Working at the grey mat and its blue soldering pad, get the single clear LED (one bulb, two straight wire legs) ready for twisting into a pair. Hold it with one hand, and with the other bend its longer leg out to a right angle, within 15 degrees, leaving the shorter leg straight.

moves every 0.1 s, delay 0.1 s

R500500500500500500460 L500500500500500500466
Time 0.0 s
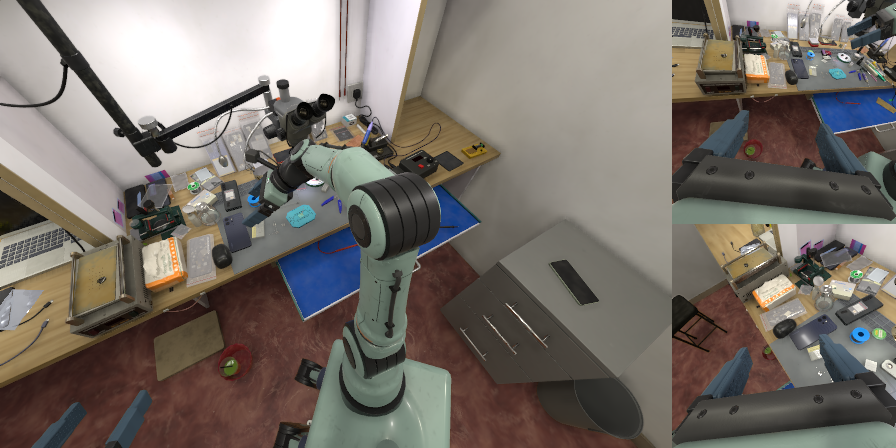C556 R441631350426567493493503600094e516561294 L409625245488557581599496517094e476564163

R502504504499505500460 L505503510501502500500
R505511510498512500460 L513509526502504500500
R508517515497519500480 L520514540503507500500
R509519517497522499500 L522516546504508500500
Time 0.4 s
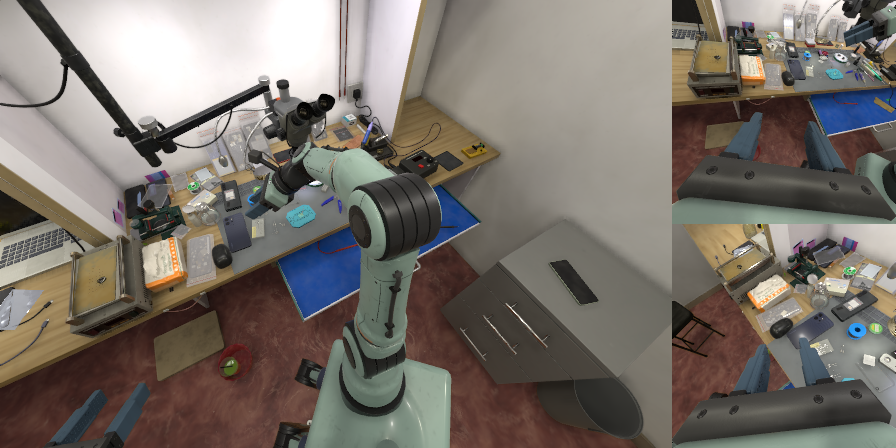C556 R443634353426567500505505600034e517561293 L412628253492556583599496512060e473564165

R510520518497523499500 L523516547505508500500
R510520518497523499500 L523516546505508500500
R511521518497523499500 L524516546504508500500
R511521519497523498500 L523516546504508500500
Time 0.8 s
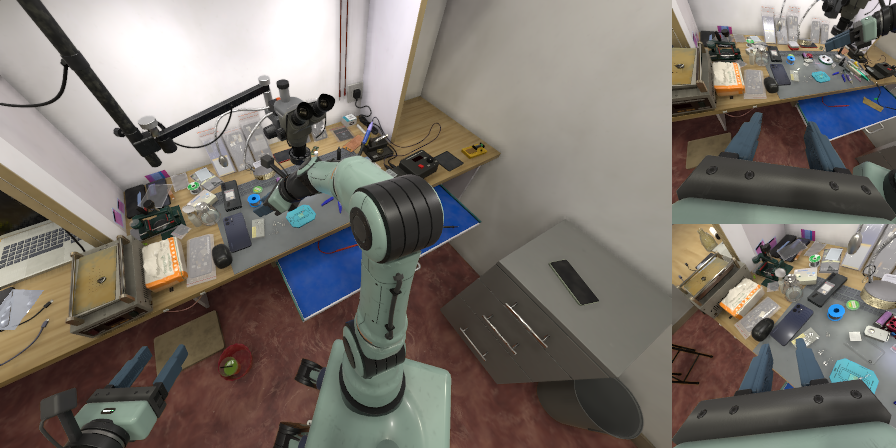C556 R446641360429568518533509594034e517561292 L420634269501551586600496502060e464566172

R512522519497523498500 L523516546504508500500
R512522519497522497500 L523516546504508500500
R513523519497522497500 L523515546504508500500
R513523519497522497500 L523515546505508500500
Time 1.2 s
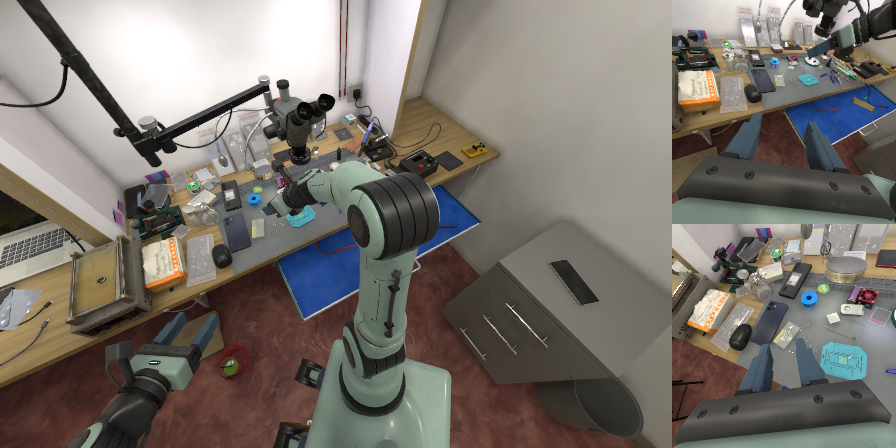C556 R450649366439571534558511581034e516561294 L428639286509547588600496492060e454569182

R514523520497523497500 L523516546505508500500
R514523519497523496500 L523516546505508500500
R514524520498523496500 L523516546504508500500
R515524520498522496500 L523515546504508500500
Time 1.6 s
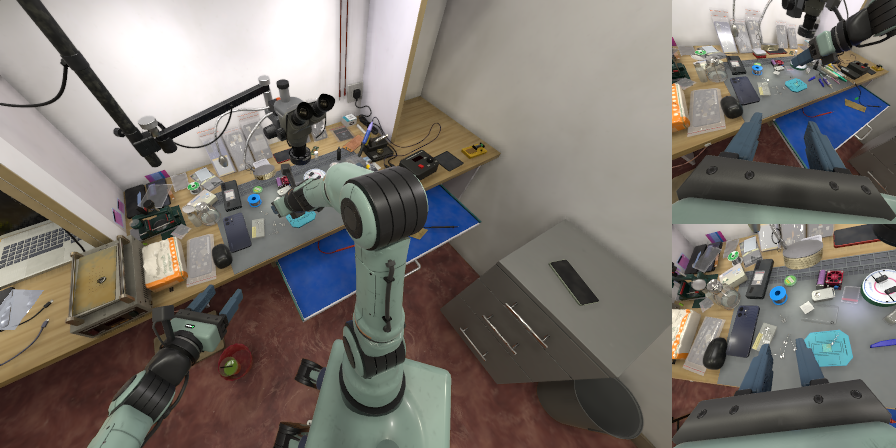C556 R455657374454575547579511561034e513563299 L436645303518542589598496481060e445576194

R515523520498522496500 L523515546504508500500
R515523519498522496500 L523515545504508500500
R514523519499523495500 L523516545504508500500
R514522519499523495500 L523516545504508500500
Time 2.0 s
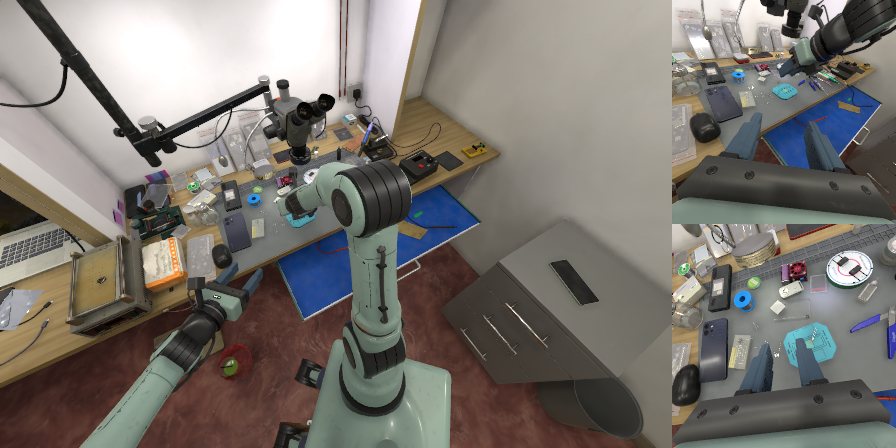C556 R461665381472578555593507537034e510567306 L445651319528538588596498471060e439584208

R514522519499523496500 L523516546505508500500
R514520519499522496500 L522516545505508500500
R513520519499522496500 L521515542504507500500
R512519518500522496500 L520513538504506500500
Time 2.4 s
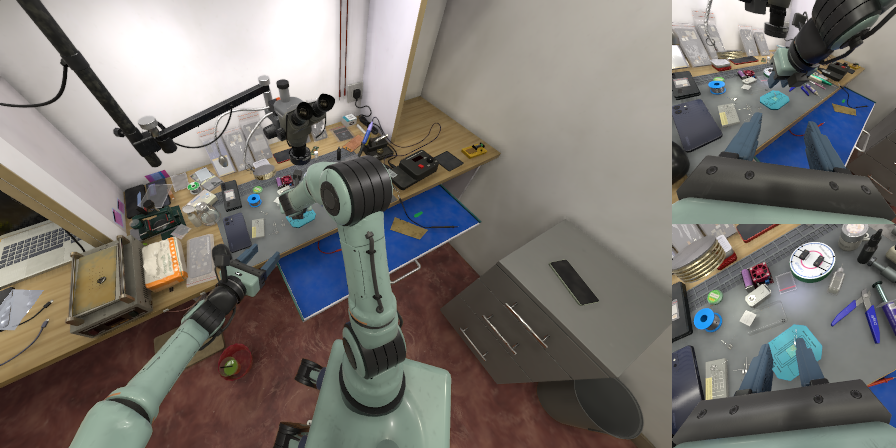C556 R466673387492580560599503510034e506572314 L453656335537533587592499462060e437595222

R509514514500518497500 L514510528503505500500
R504508508 L508505515
hold
R500500500
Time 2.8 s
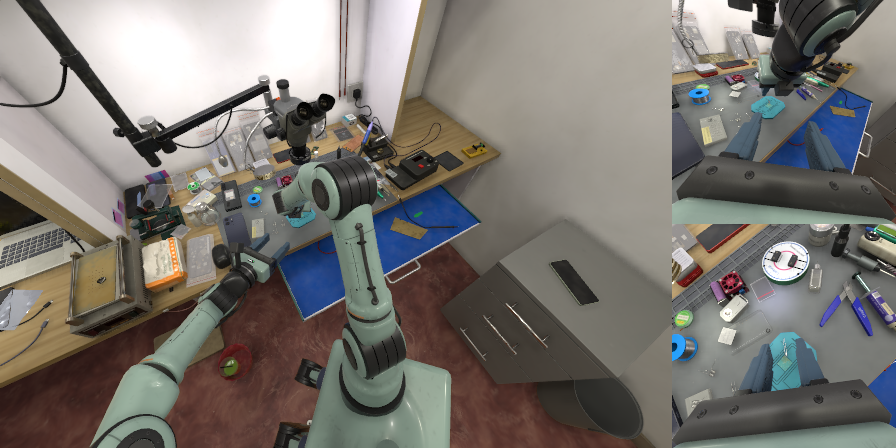C556 R468677391504580560600500494034e502576319 L456659342540531586590501457060e437600229

hold
hold
R500501500500500500480
R500508502 L500500500
R500515504
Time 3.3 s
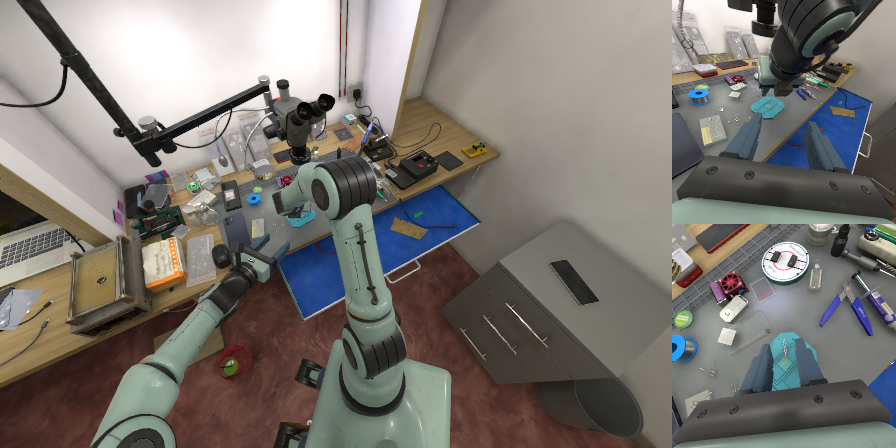C556 R468677391504580560600500494014e502576319 L456659342540530586591501458060e437600229

R499518505
R500516503
R500512502
R500508501
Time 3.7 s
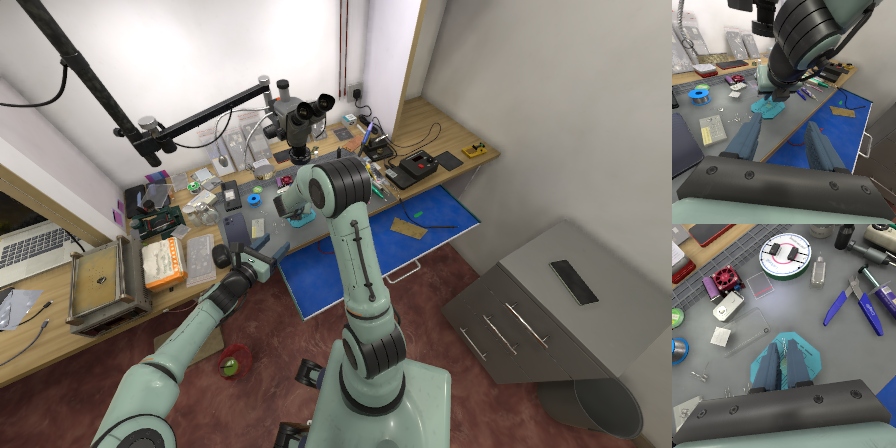C556 R468683392504580560600500494014e500580323 L456659342540531586591501458060e437600229

R500506501
R500504500
R500503500
hold
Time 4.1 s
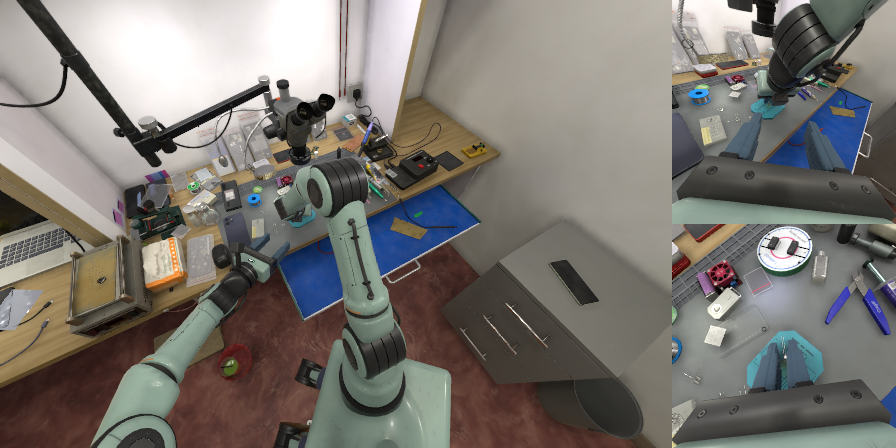C556 R468685393504580560600500494014e500581324 L456659342540531586591501458060e437600229

hold
R500501500500499500500
hold
hold
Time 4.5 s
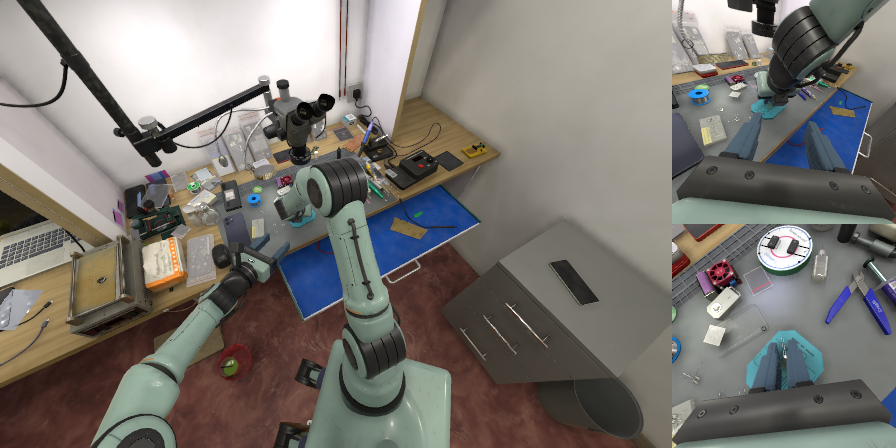C556 R468685393503580560600500495014e500581324 L456659342540530586591501458060e437600229

hold
R500500500
R500499500500500500497
hold
R500499500500500500497
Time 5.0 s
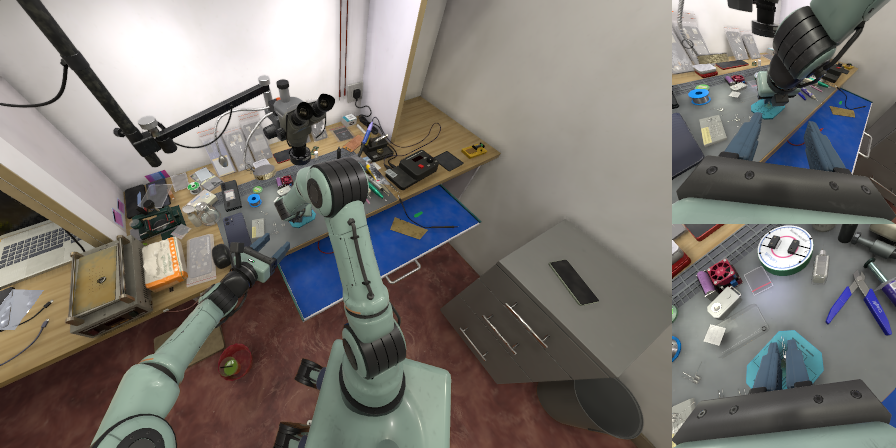C556 R468685393503580560600500495011e500581323 L456659342540531586591501458060e437600229

hold
hold
R500500500500500500497
hold
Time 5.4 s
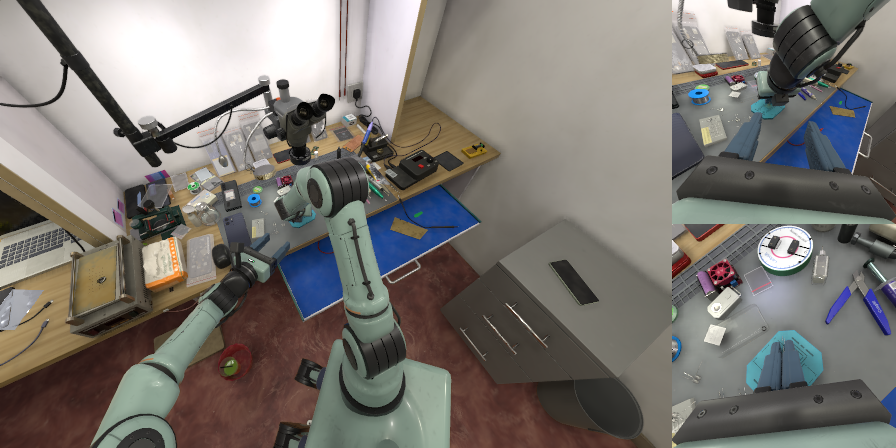C556 R468685393503580560600500495005e500581323 L456659342540530586591501458060e437600229

hold
R500494500500498503500
R500488500499496507500
R501484499498494512509
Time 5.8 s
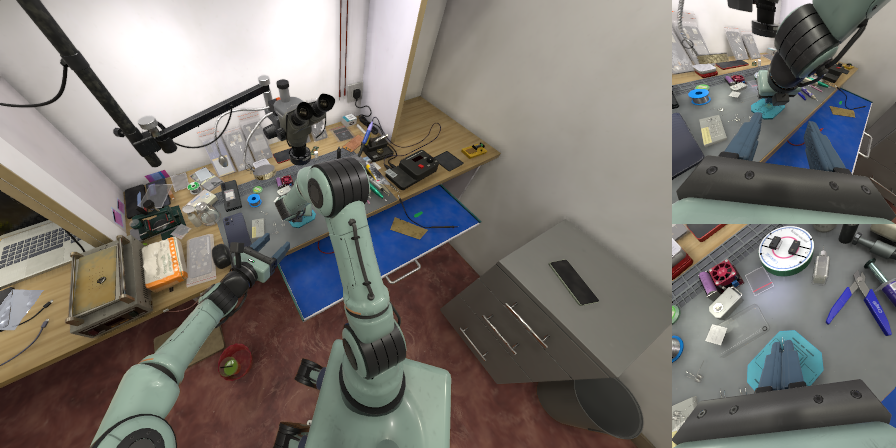C556 R468683393499580560600503497004e501579322 L456659342540531586591501458060e437600229

R501484498496492515500
R501485496494490517500
R501485495493489518509
R501485494492488518500
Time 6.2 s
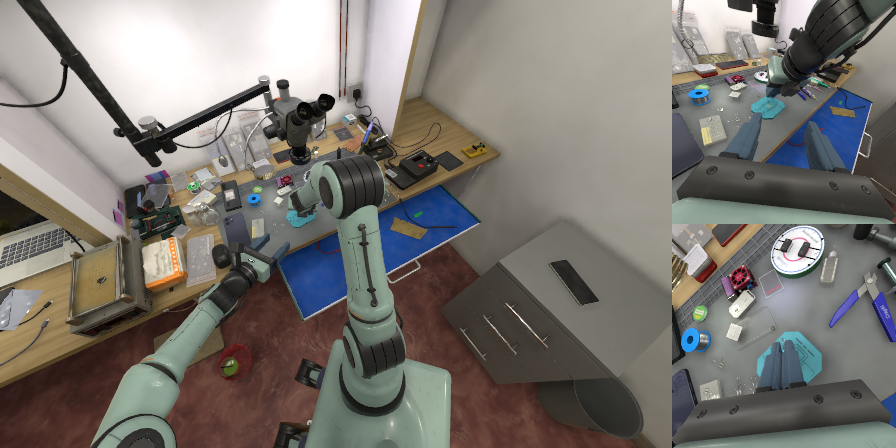C556 R468678392477581553597523507005e507574317 L456659342540530586591501458060e437600229

R501485492491488517500
R501487491490488517500
R501488490490488516500
R500489489489488516500
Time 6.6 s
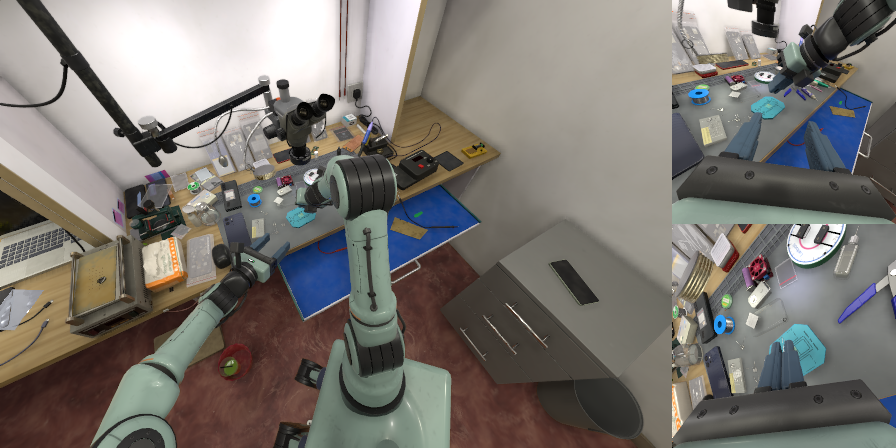C556 R468673389454580539589544516005e510572316 L456659342540530586591501458060e437600229

R500490488489487515500 L501502503
R500491487488487514500 L507510519
R500492488488486513500 L515519536
R500494488487486513500e499513517 L521526549499500499500
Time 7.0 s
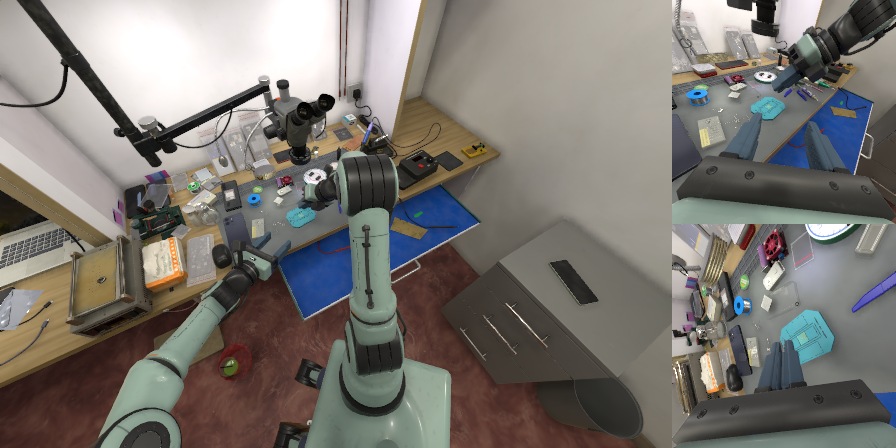C556 R468669384436574519576561522005e512574319 L459662348541530586590500457060e439604234

R501495488487486512500 L523528553
R499495487487485512500 L522526552
R500495487487485511500 L521523548
R500496487487485511500 L517517540
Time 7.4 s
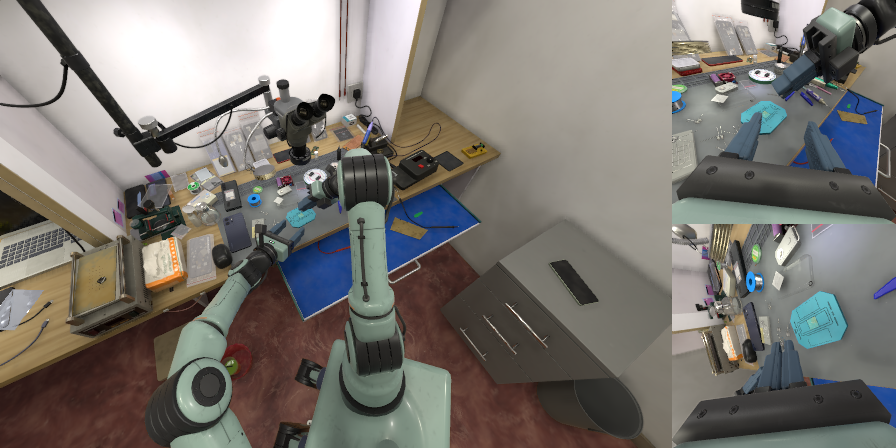C556 R469667380424565495563574524005e512580326 L466671366541531586590499457060e449618250

R500497488488485510500 L513513531
R500498492492489507500 L508507521
R500499496 L506504514
L503501508
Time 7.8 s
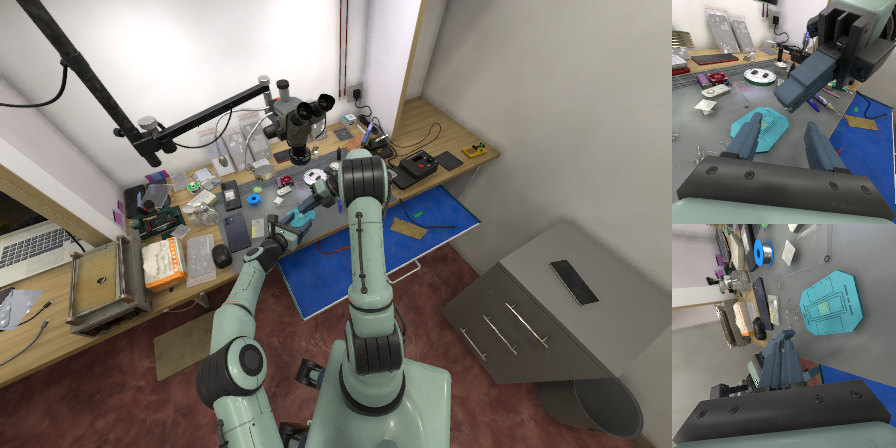C556 R469667377421557478552582523005e512586332 L470674375541531586590499457060e456626257

hold
L500500501
hold
hold
R500500500499500500504
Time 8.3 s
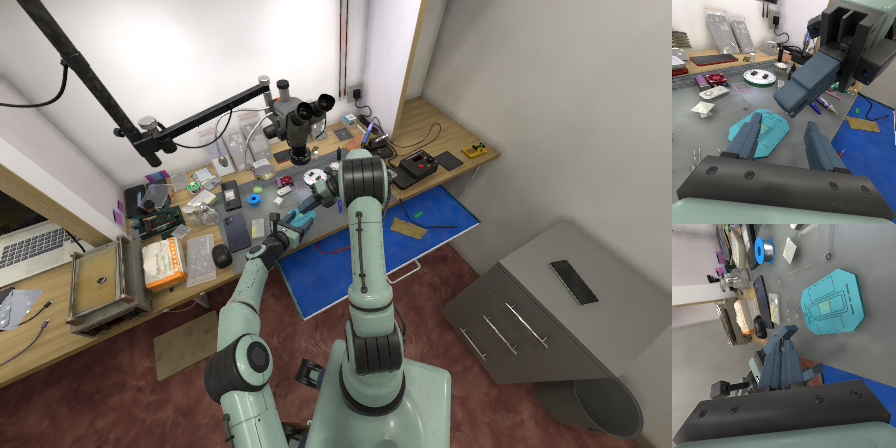C556 R469667377421556477552582523005e512586332 L471675376541531586591499458060e457627258

hold
hold
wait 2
L501499499
L502497499
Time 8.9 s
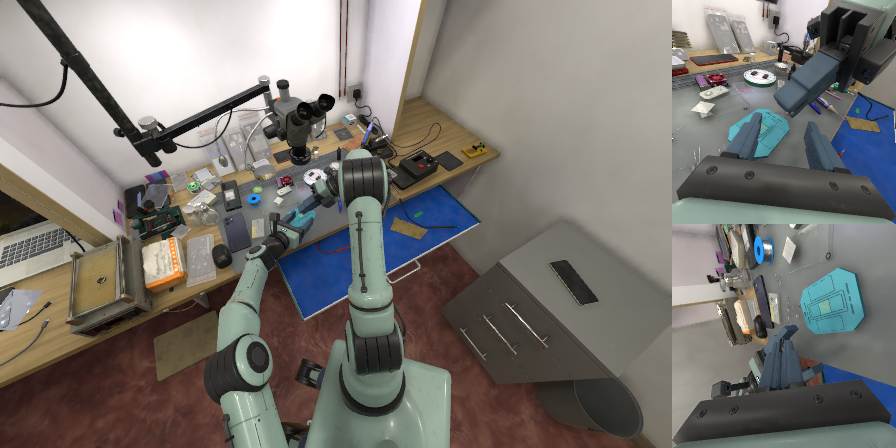C556 R469667377421556477552582522004e512587332 L471675376541531586591499458060e457626258

L501496498
L500495498
L499496498
L499496498
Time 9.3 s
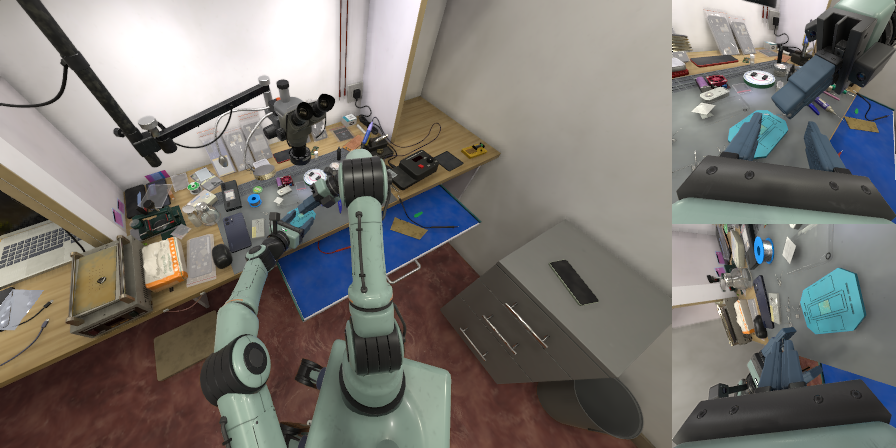C556 R469667377421556477552582522004e512587332 L471673375540531586591500458060e457625257

hold
hold
hold
hold
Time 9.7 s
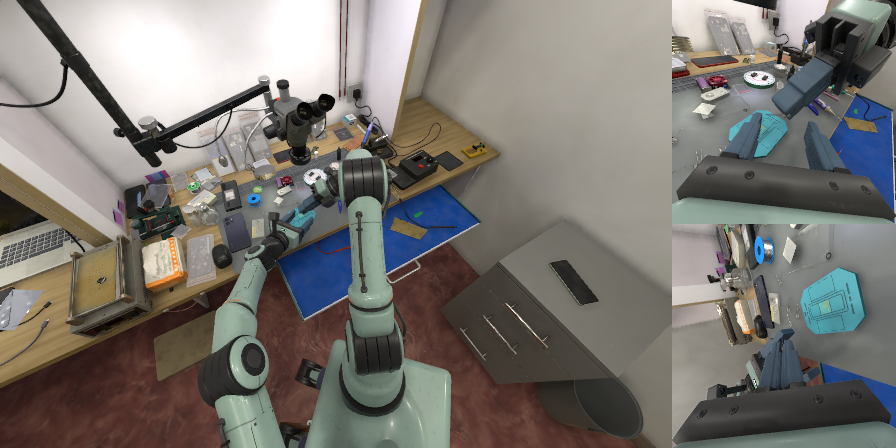C556 R469667377421556477552583522004e512587332 L471673375541531586591499458060e456624257

hold
L500497500
L500496499
L500494498
L500493498
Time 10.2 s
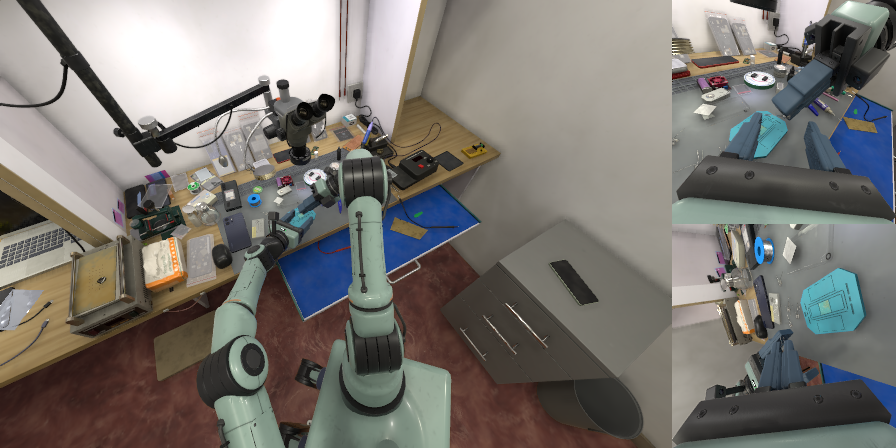C556 R469667377421556477552583522004e512587332 L470672375540531586591499458060e456623256

L500493497
L501492496
L502492495
L503492495
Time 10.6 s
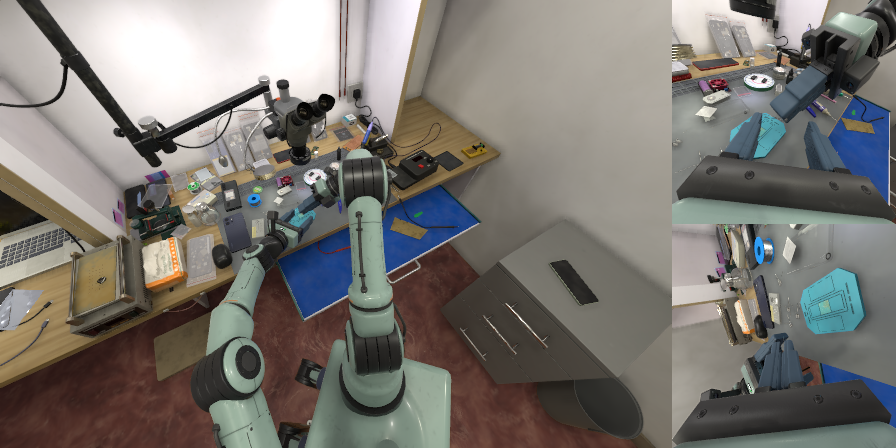C556 R469667377421556477552583522004e512587332 L471669373540531586591499458060e455620255

L504494495
L505494495e500490497
L504496496
L504497497
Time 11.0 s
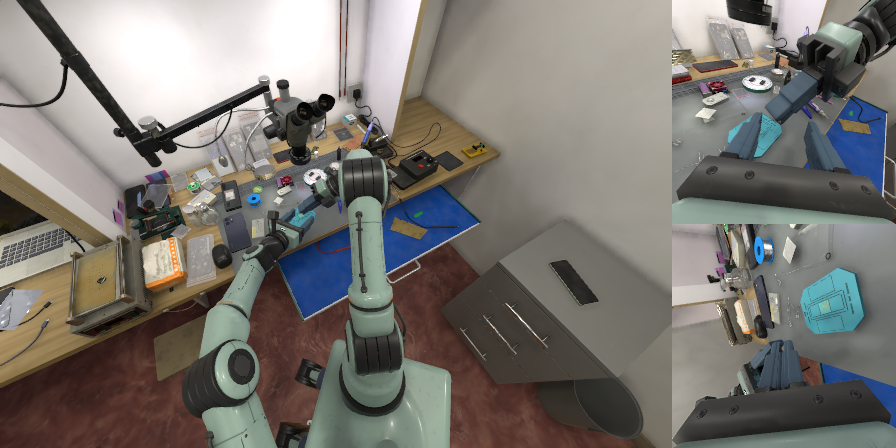C556 R469667377421556477552583522004e512587332 L472667372540531586591499458060e454617254

L503498498
hold
hold
hold
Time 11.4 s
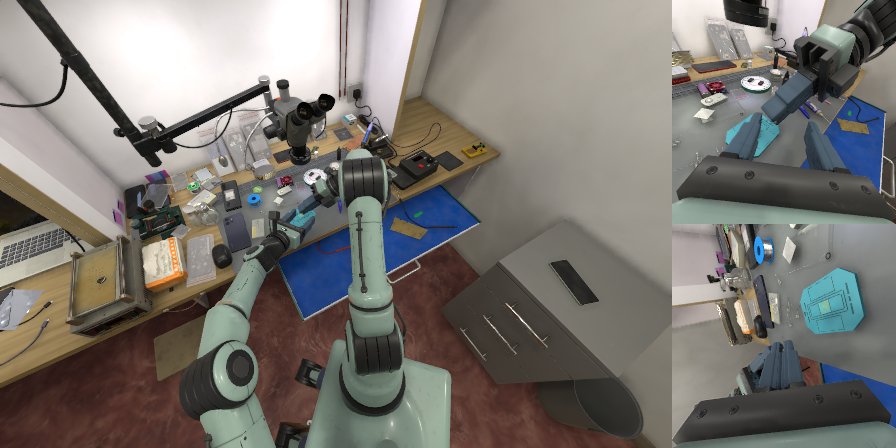C556 R469667377421556477552583522004e512587332 L473666371540531586591499458060e454616253

L501500499
L502500499
L502499498
hold
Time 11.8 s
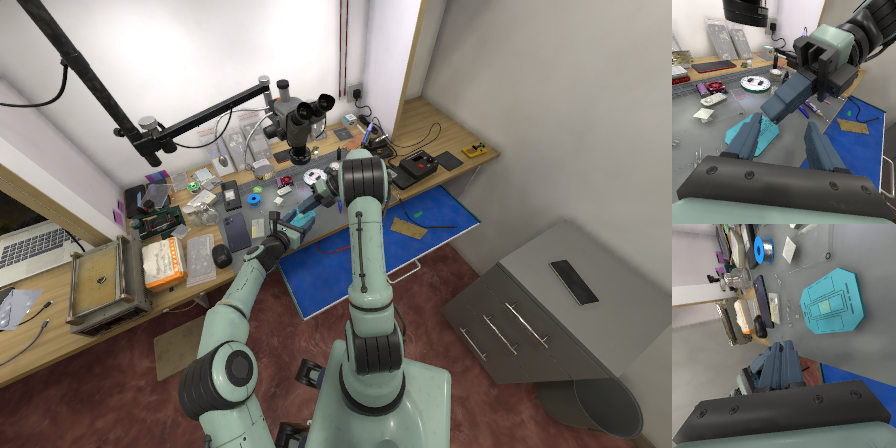C556 R469667377421556477552582522004e512587332 L473666371540531586591499458060e454615253

hold
L501500499
hold
hold
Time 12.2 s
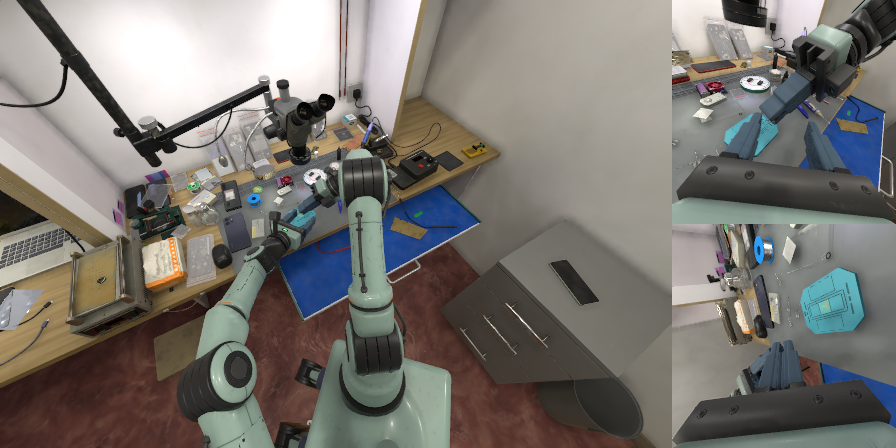C556 R469667377421556477552583522004e512587332 L473666371540531586591499458060e454615253

hold
R499500500501501500509 L496498492
R499500501501502500500 L490494483
R499501504505507498509 L482488470
R499502507509512495500 L478484461
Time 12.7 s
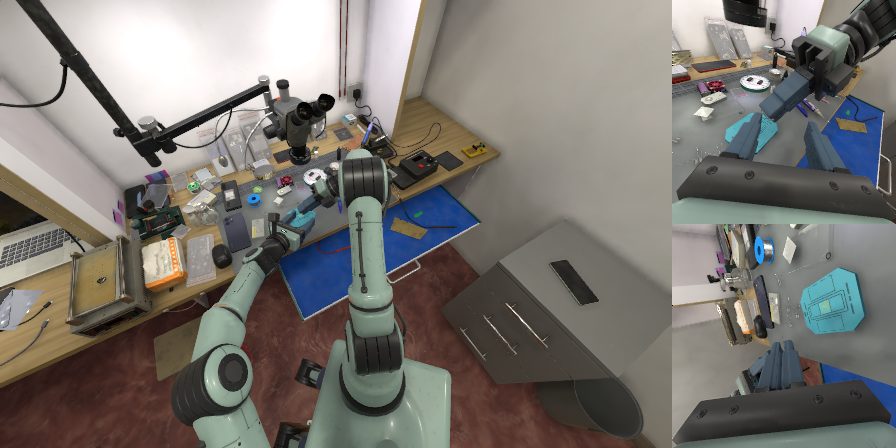C556 R469667377420556478552582522005e512586331 L471665367540531586591499458060e450612248

R499503509512515493500 L476479453
R500503509513516492500 L477476449
R500504510512516492500 L478474449
R500505510512516491500 L481476454
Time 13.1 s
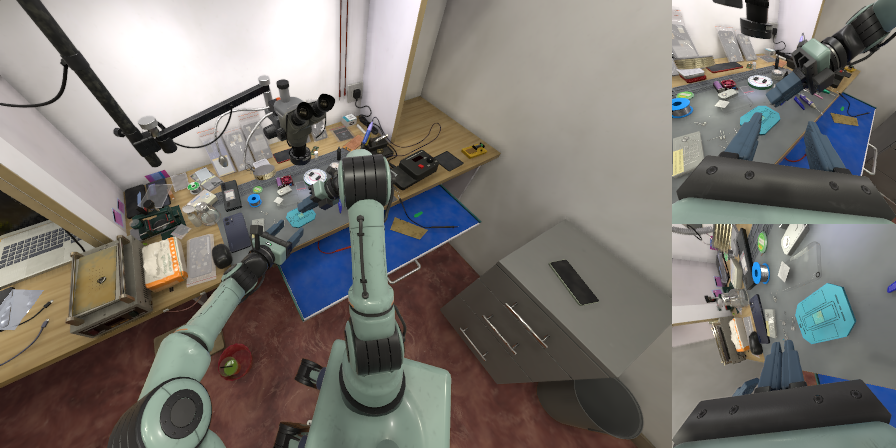C556 R468668380423564501563575523005e512578324 L463657351540531586591500458060e441600233

R499506510512516490500 L488483469
R499506510513515488500 L494492485
R499507510512515487500
R499508510511514486500
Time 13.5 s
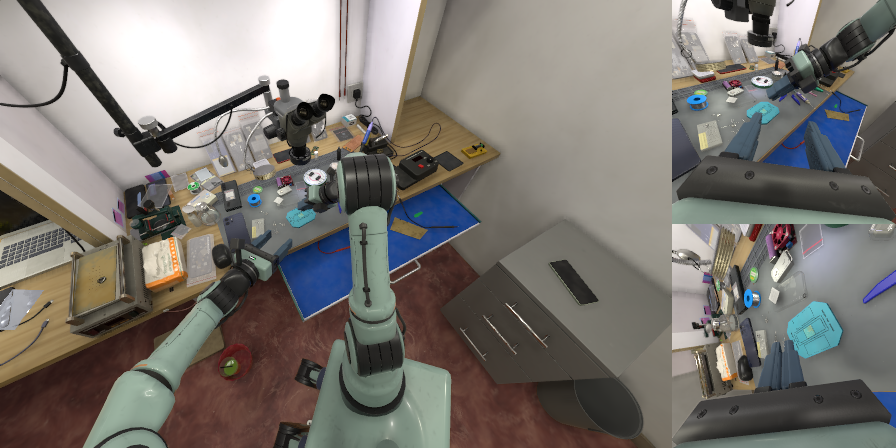C556 R468670384434571525575562521005e511573317 L459652340540531586591500458060e439595226

R499509509509513485500
R499511508508512483500
R499511508507512482500
R499512507506512481500
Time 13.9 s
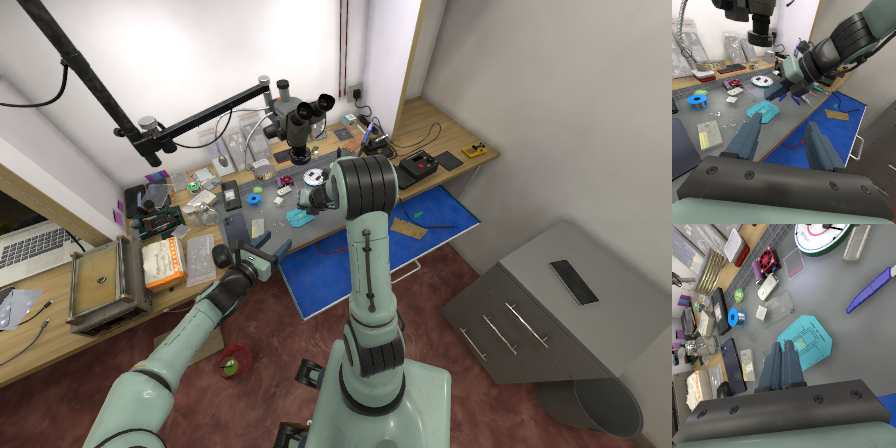C556 R467673387454578543588545514005e509571314 L459652340541531586591499458060e439595226

R499513506504511480500
R499514505502511480500
R499515505500511481500
R499514504499511481500
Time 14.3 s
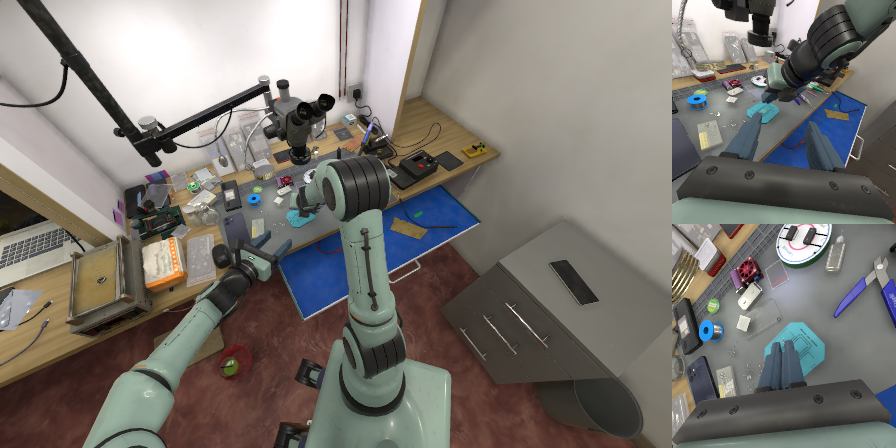C556 R467678389480583551597522503005e505574317 L459652341541531586591499458060e439595226

R500515503497510483500
R500514502497509485500
R500513501497506491500
R500511500498503495500
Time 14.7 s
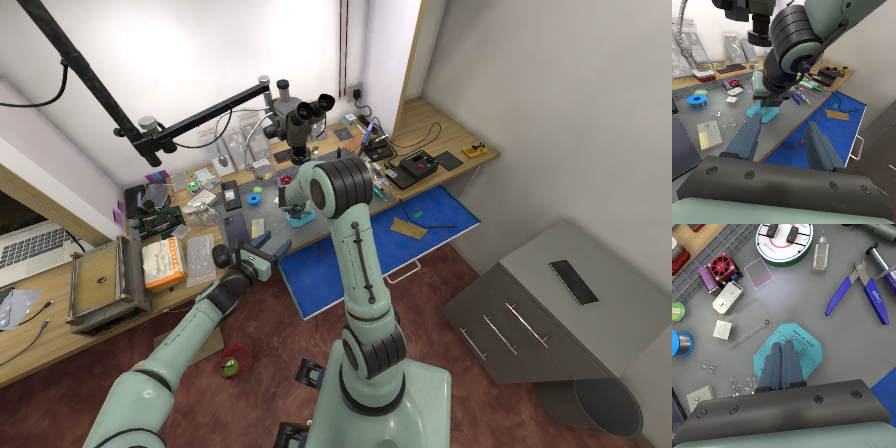C556 R467683390503587550600502491005e500579322 L459652340541531586591499458060e439595226

hold
R500503500
hold
hold
